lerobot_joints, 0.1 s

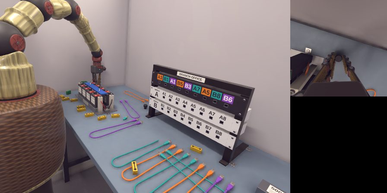R joints -32 52 20 59 0 48 -68, 665 393 34, 0 0 -100, 99 17 0, 26. Torso joints 316. Base. Camera -89 -748 440, 73 60 -33, 65 -75 9
{"j1.pos": -31.6, "j2.pos": 52.1, "j3.pos": 20.1, "j4.pos": 59.3, "j5.pos": 0.2, "j6.pos": 48.1, "j7.pos": -68.1, "grip.pos": 20, "t1.pos": 316.4, "forward.pos": 0.0, "left.pos": 0.0, "turn_left.pos": 0.0}

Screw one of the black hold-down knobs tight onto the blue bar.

{"j1.pos": -31.6, "j2.pos": 50.4, "j3.pos": 20.0, "j4.pos": 60.3, "j5.pos": 0.2, "j6.pos": 49.0, "j7.pos": -68.6, "grip.pos": 10, "t1.pos": 316.4, "forward.pos": -0.1, "left.pos": 0.0, "turn_left.pos": 0.0}
